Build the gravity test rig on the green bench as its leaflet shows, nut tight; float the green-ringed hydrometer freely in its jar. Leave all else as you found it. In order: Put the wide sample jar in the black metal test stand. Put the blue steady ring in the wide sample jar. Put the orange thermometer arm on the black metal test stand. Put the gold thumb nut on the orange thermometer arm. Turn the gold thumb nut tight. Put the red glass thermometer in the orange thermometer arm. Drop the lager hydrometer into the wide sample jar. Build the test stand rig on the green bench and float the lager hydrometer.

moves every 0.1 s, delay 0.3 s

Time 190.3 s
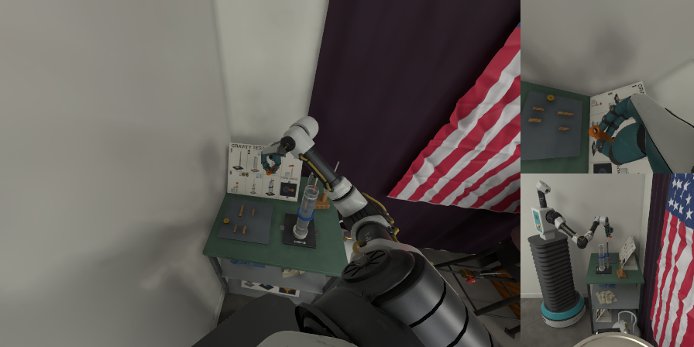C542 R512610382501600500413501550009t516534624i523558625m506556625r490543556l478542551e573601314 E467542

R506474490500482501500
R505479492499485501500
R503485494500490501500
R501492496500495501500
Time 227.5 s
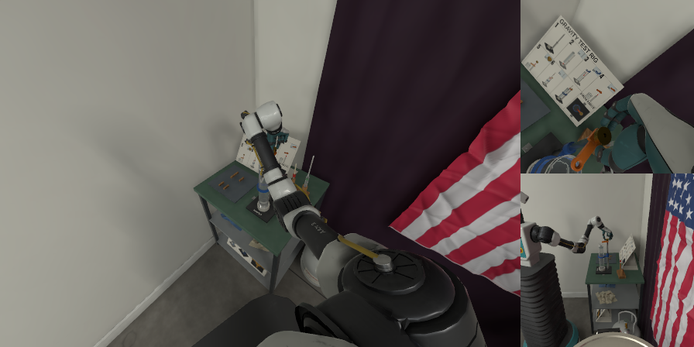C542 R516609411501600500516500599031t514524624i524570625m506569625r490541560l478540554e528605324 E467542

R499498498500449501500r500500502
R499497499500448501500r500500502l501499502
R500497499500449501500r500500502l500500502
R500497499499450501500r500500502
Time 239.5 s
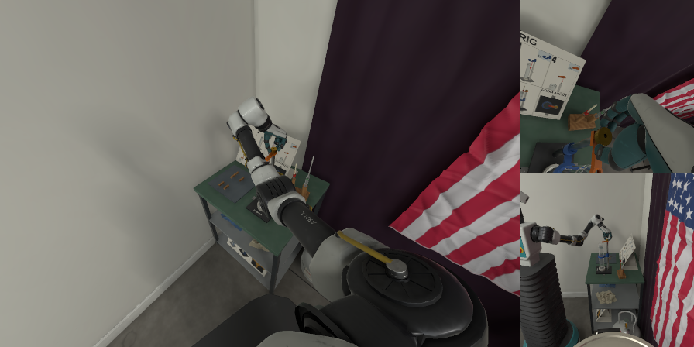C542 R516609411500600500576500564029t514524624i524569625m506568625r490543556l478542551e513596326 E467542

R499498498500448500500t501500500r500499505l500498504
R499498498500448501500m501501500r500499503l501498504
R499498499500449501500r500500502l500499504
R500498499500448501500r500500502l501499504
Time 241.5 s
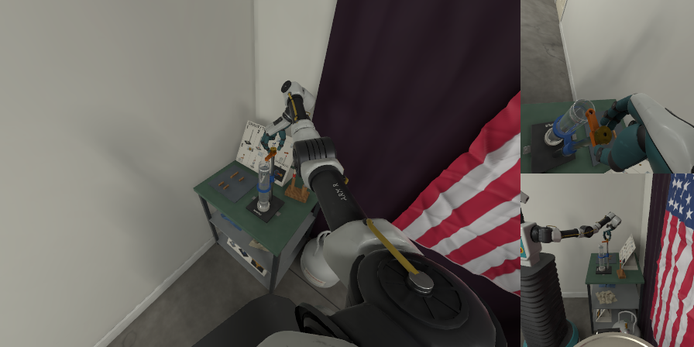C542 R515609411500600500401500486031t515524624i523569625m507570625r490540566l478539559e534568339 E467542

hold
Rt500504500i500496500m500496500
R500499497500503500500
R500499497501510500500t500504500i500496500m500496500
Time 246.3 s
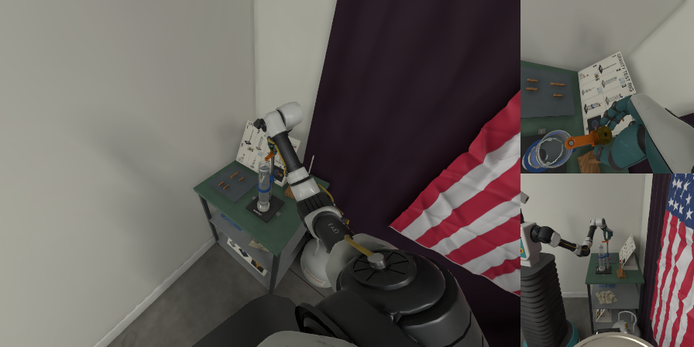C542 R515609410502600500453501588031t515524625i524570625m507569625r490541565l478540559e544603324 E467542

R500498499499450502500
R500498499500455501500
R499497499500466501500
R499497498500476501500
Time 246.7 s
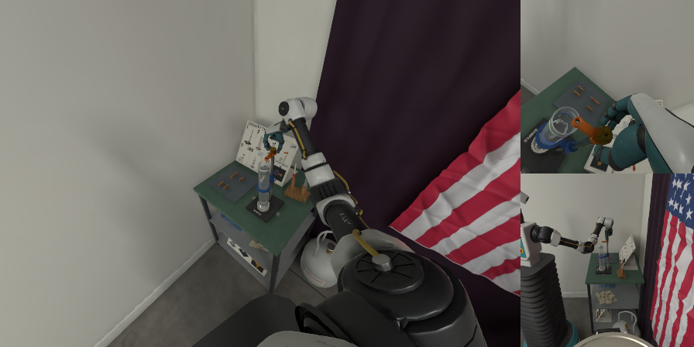C542 R516609411501600500406501535031t515524625i524570625m507569625r490540566l479539560e547592331 E467542

R500497497500480500500
R500498497501481500500
R500498498501482500500
R499498497500488500500
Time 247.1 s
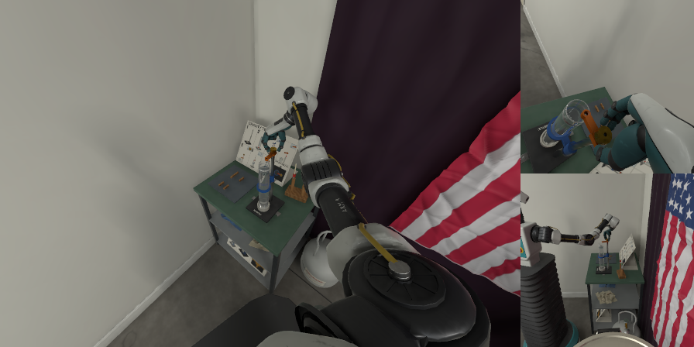C542 R516609411500600500400500504031t515524625i524570625m507569625r490540566l479539560e539580336 E467542

R498497496500494499500
hold
hold
R500498497500501500500t500504500i500496500m500496500
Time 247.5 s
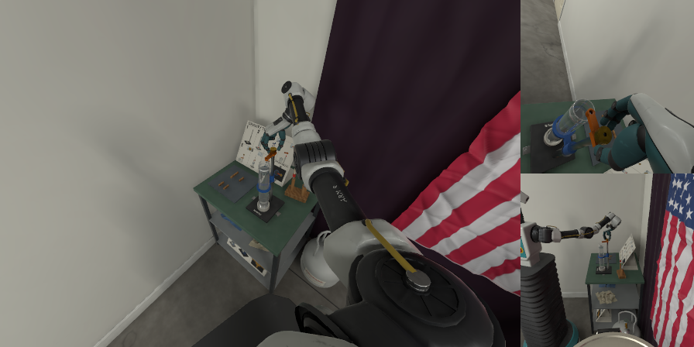C542 R515609411500600500401500486031t515524625i524570625m507569625r490540566l479539560e534569339 E467542

R500498497500504500500t500506500i500495500m500495500
R500498497500510500500i500495500m500495500
R500499497500517500500t500503499i500499499m500499499
R500498497500521500500t502515495i499494498m499494497r500500498l500501498
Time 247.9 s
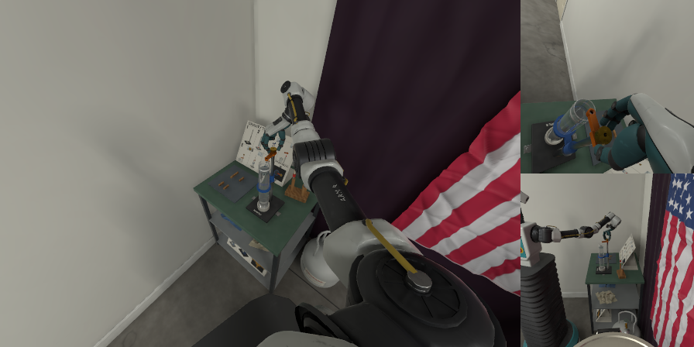C542 R515609411500600500401500488025t515527625i524567625m507566625r490540566l479539560e534570339 E467542

R500498497500521500500t503526491i498489496m499489495r500500497l500500497
R500498497501523500500t504530488i498485495m499486494l501500497
R499497498501532500500t505529488m500485494r500500497l501500497
R499497498500542500500t505530488i497484495m500484494r500500497
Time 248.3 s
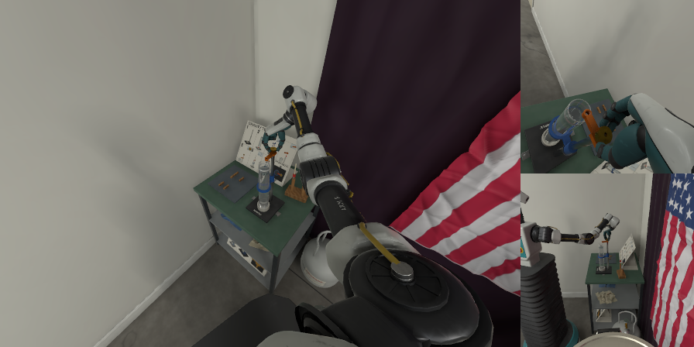C542 R516609411501600500401501514020t514530624i524565625m506565625r490540564l479539558e542584335 E467542

R499498498500548501500t505529488m499485494l500500498
R499498498500550501500t504527489i497485495m499486494r500500497l500500498
R499498498500552500500t504525491i498487496m499488495l500500498
R499498499500552500500t503522492i498488496m500489495r500501497l500501498
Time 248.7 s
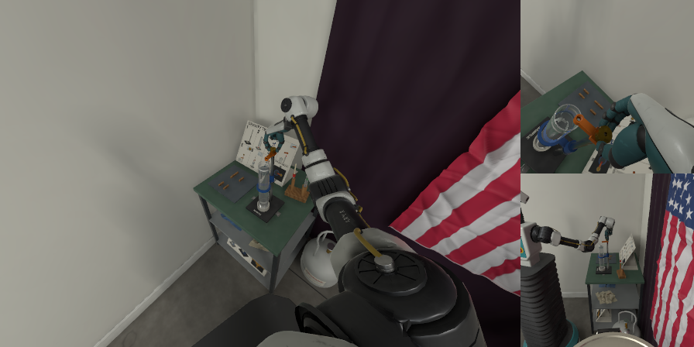C542 R515609411501600500422500563019t515530624i524564625m506564625r490540561l479539555e549596328 E467542

R499498499500551500500t503520493i498489497m500490496l500501498
R499498499500552499500t503519493i498490497m500491496
R499498499499553499500t503518494i498491497m500492497r500501499l500501499
R500498499499552499500
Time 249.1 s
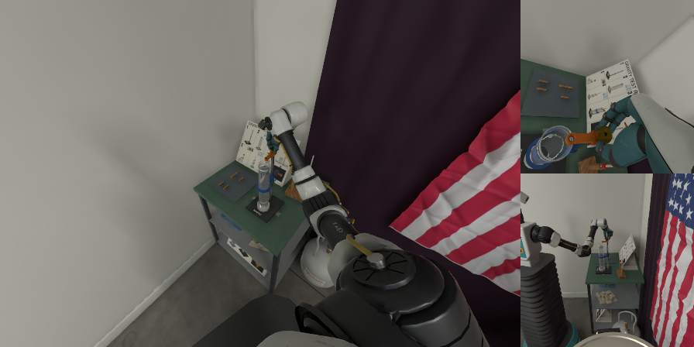C542 R515609411499600500483500599019t515530624i524564625m506564625r490541558l479540552e540605323 E467542

R500498499500552499500t503520493i498490497m500491496r499501499l500501499
R500498499500552499500t503522493r499501499
R500498499499551499500t503523492m500491496
R500498499499549499500i498489497r500501499
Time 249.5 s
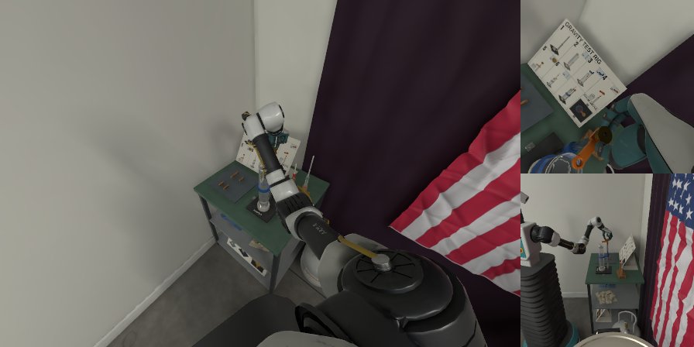C542 R516609411499600500554500584020t515529624i524564625m506563625r490542557l478541551e521603324 E467542

R500498498499542499500i498490497
R500497498499534499500
R501498498499528500500
R501498498500526500500
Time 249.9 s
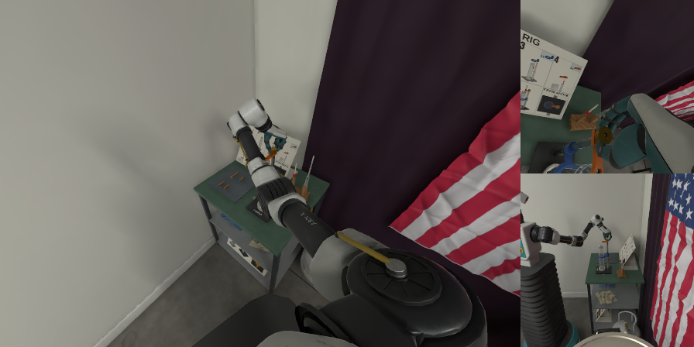C542 R516609411500600500595500532019t514529624i524564625m506564625r490543556l478542551e510589329 E467542

R501497497500517500500
R501497497499507500500
R501498498
hold
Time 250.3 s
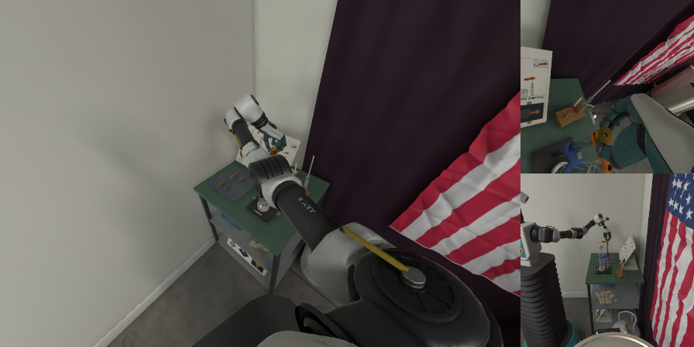C542 R516609411500600501600500498019t514529624i523564625m506564625r490543556l478542551e506575333 E467542

hold
hold
R501498498500489500500t502513496i499495498m500495498
R501498497500479500500t500501500i500499500m500499500
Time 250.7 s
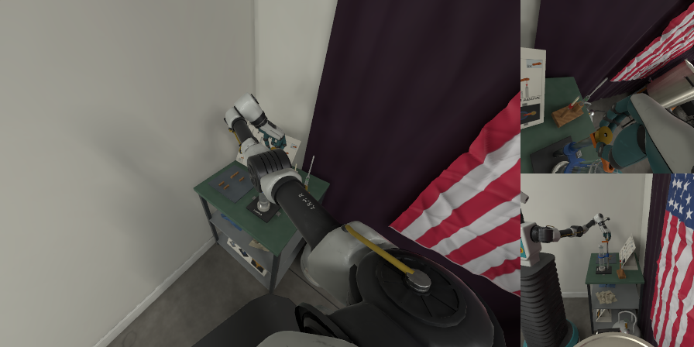C542 R516609411500600500600500497019t514529624i523564625m506564625r490543556l478542551e506573333 E467542

R501498497500473500500t500498500i500502500m500502500
R501498498499471500500t499496500i500504500m500504500
R500498498499464500500i500504500m500504500
R499498498500455500500
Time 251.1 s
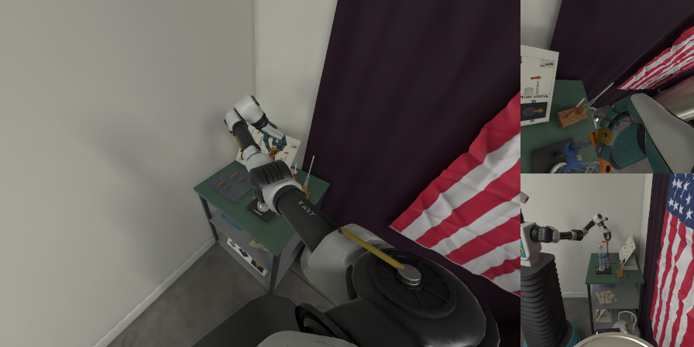C542 R516609411500600501598500520023t515527624i523565625m506564625r490543556l478542551e508585330 E467542

R499498497500450500500i500501500
R500498498500448500500t501499500m500501500r500499502l500499501
R500498498500448500500i500501500m500501500r500498506l501498505
R500498498500449500500m500501500r500499505l500499504
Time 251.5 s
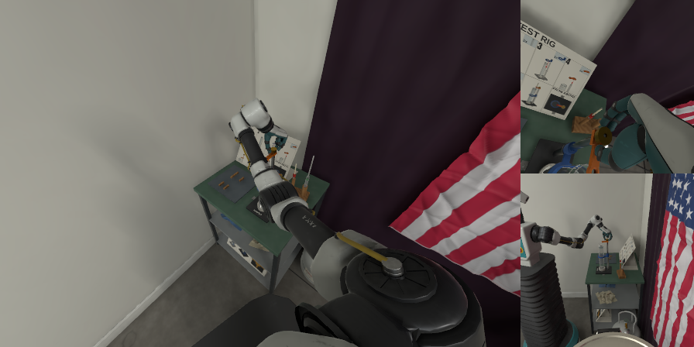C542 R516609411500600500570500571029t514524624i523568625m506568625r490543556l478542551e516600325 E467542

R499498499500448500500r500499503l501499506
R499498499500448501500r500498503
R499498498500448501500m500501500r500498504l501499504
R500498498500449501500r500499503l500500502
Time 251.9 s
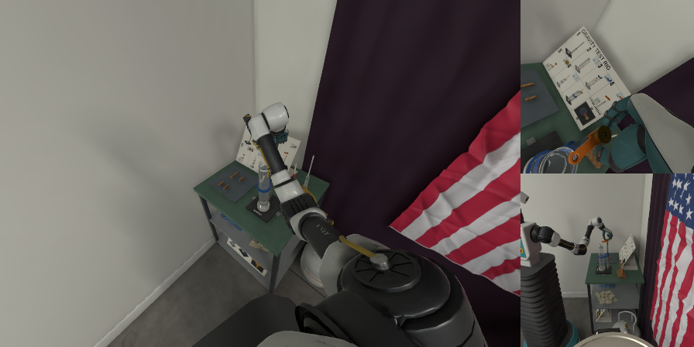C542 R516609411501600500504500600031t515524624i523569625m506569625r490541561l478540555e533606323 E467542

R500497498499449501500r500500502
R500497499499449501500r500501501
R500497499499450502500r500501501
R500498499500451502500r500501501
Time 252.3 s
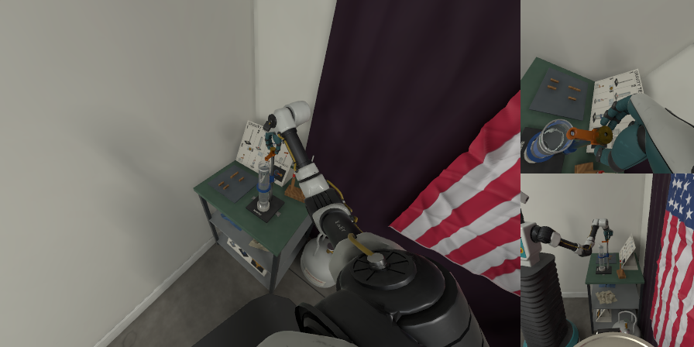C542 R515609411502600500436501576031t515524624i523569625m506570625r490539565l478539559e548600326 E467542

R499497498500461501500
R499498498500473500500
R500497498500480500500
R500498498500481500500
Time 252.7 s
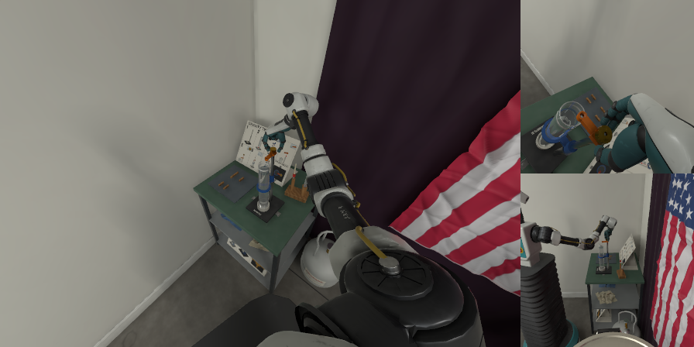C542 R515609411500600500401500517031t515524624i523569625m506570625r490540566l478539559e544586333 E467542

R500497498500481500500
R499498497500485500500
R499497496501492500500
hold
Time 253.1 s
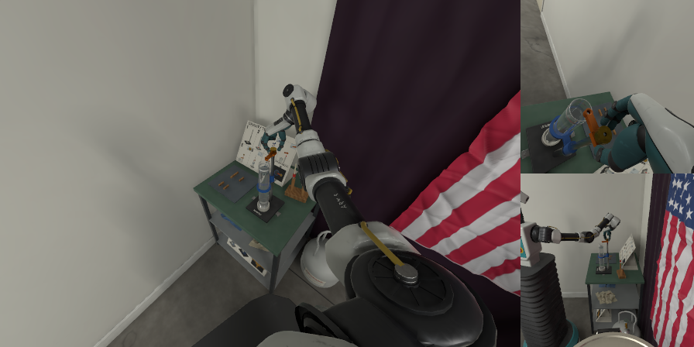C542 R516609411500600500400500493031t515524624i523569625m506570625r490540566l478539559e536574338 E467542

hold
R500498497500500500500
hold
hold
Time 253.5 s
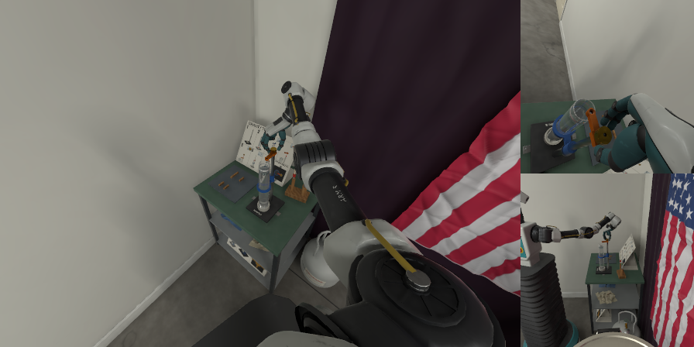C542 R516609411500600500401500486031t515524624i523569625m506570625r490540566l478539559e534570339 E467542

R499498496500501499500t500504500i500496500m500496500
R499498496500503500500
R500498497500510500500t500504500i500496500m500496500
R501498497500517500500t500501500i500496500m500496500
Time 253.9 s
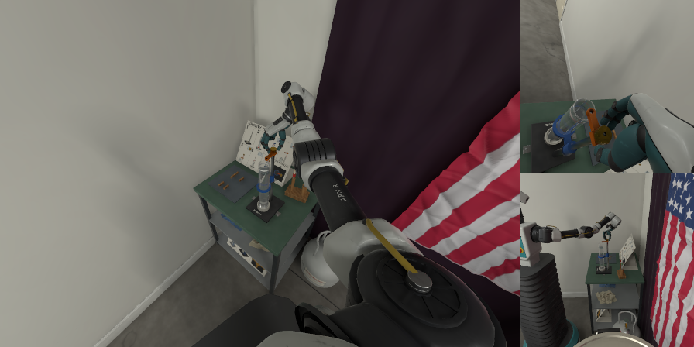C542 R515609411500600500401500486030t515524624i523569625m506569625r490540566l478539559e534569339 E467542

R501499497500520500500t501504499i500498499m500498499
R500499497500521500500t502516496i499493498m500494498r500500498l501500498
R500498498500524500500t503527491i498488496m499489495r500500497
R500498498500532500500t504531488i498485495m499485494l501500497
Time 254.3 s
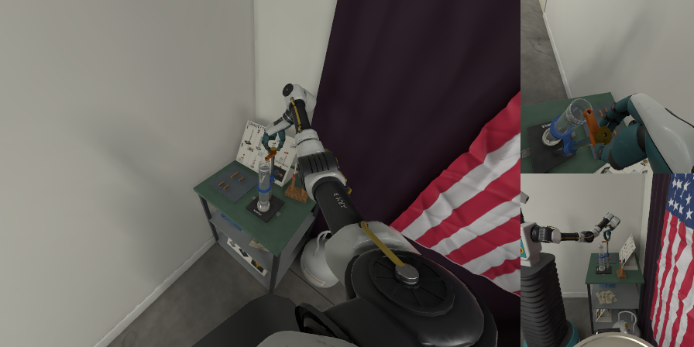C542 R515609411500600500400500506023t515527624i524565625m506565625r490540566l478539559e540581336 E467542

R499498498500541500500t503521493i498489497m500490496r500500497
R499498498500548500500t502520493i498488497m500489496r500500497l500500498
R499498498500550500500t502523491i498487496m500488495l500500498
R499498498501552500500t502525491i498485496m499487495r500500497l500500498
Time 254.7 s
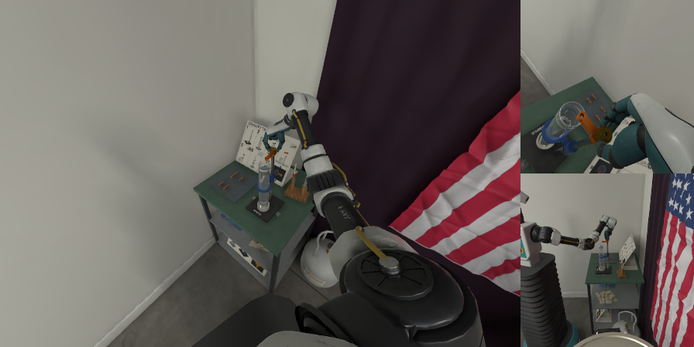C542 R516609411501600500413501549019t515530624i524565625m506565624r490540563l479539556e548593330 E467542

R499498499501552500500t503527490i498485495l500501498
R499498499500552500500t503525491r500501497l500501498
R500499499499552500500t502524491i497488496m500489495l500501498
R500499499499551499500t502522492i497489496m500490496l500501498
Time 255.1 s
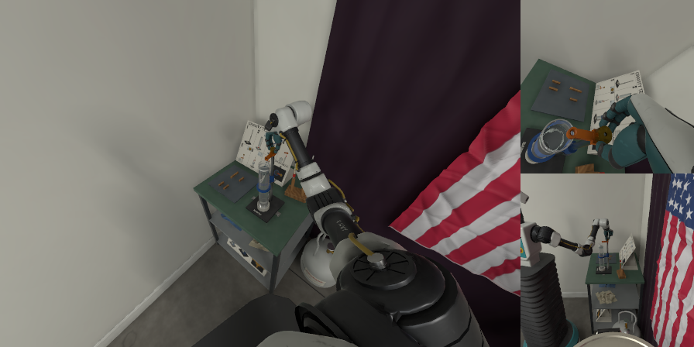C542 R515609411500600500466500594019t515530624i524564625m505564625r490540559l479540554e543604324 E467542

R500498499499552499500t502521493r499501498
R500498499499552499500t502520493i499489497m500491497l500501499
R500498498500552499500t502521493r500501499
R500498498500551499500r500502499
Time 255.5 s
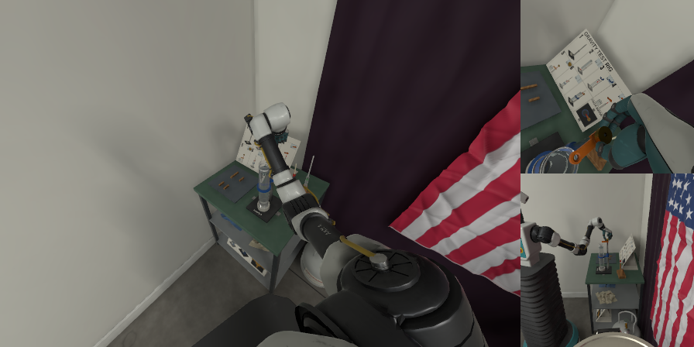C542 R516609411499600500538501592020t515529624i523564625m505564625r490541557l478541551e525604324 E467542

R500498498499549499500t501519494i498491497m500492497
R501498498499543499500t501513496i498494498m500495498
R501498498500533499500t501515496i498493498m500494498
R500498498500528500500t501517495m500493497
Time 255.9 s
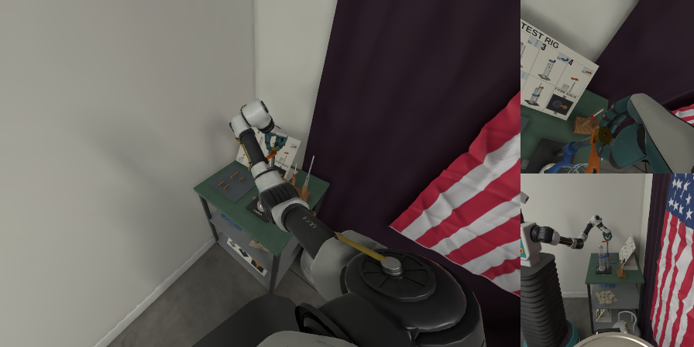C542 R516609411500600500593501537020t515529624i524564625m506564625r490543556l478542551e511592328 E467542

R500498498500525500500m500494497
R500498497500517500500t502515496i499494498m500495498
hold
Rt502517495i499493497m500494497
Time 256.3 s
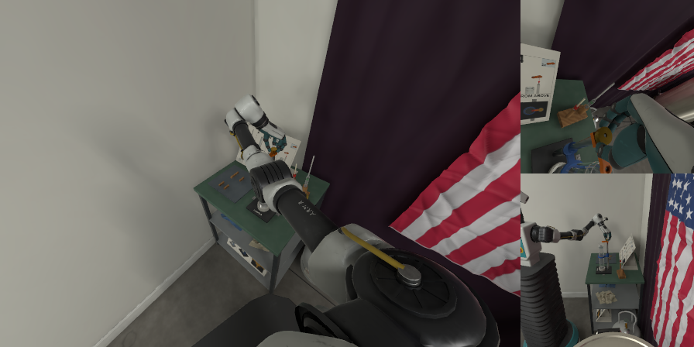C542 R516609411500600499600500503020t514529624i524564625m506564625r490543556l478542551e506576332 E467542

Rt502516496i499493498
Rt502517495i498492498m500493497
R501498498500495500500t501509498i499496499m500496499
R501498498500485500500t500501500i500499500m500499500
